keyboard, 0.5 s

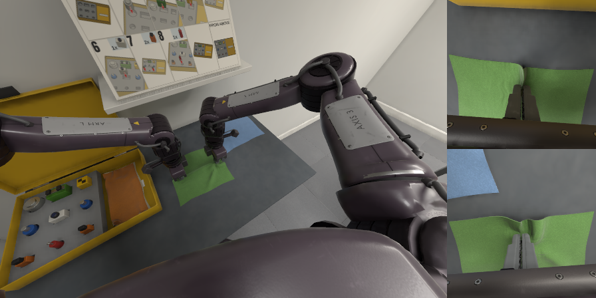R -32 575 381, 1 100 0, 48 0 -88, 2. L -182 575 297, 0 100 0, -48 0 88, 2. Base. Head -15 52. Camera 599, 0 79 61, 100 0 0

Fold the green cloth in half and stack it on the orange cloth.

R> d2 r24 s4 x1 L> d2 r24 s3 z3
